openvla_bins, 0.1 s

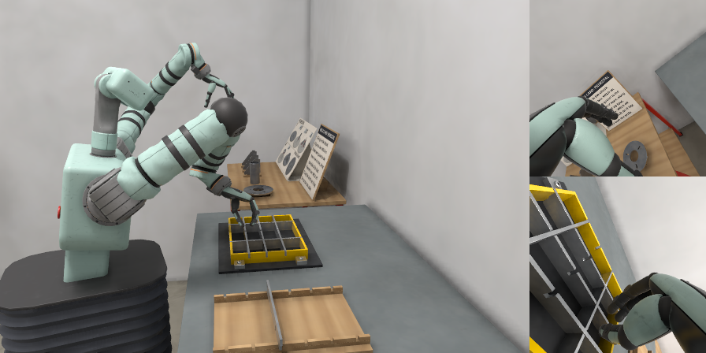R -53 136 1166, 16 98 -13, 99 -17 -1, 15, tips 13 27 104, 18 55 106, 3 54 106. L -167 -266 1477, 2 96 27, -93 11 -36, 81, tips 13 10 103, 18 -89 104, 3 -90 105. Base. Camera 529, -2 -96 -27

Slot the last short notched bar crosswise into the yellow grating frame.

131 130 115 126 155 133 59 128 128 128 128 128 128 128 128 128 128 128 128 128 128 128 255 128 128 128 128 128 128 128 128 128 128 128 128
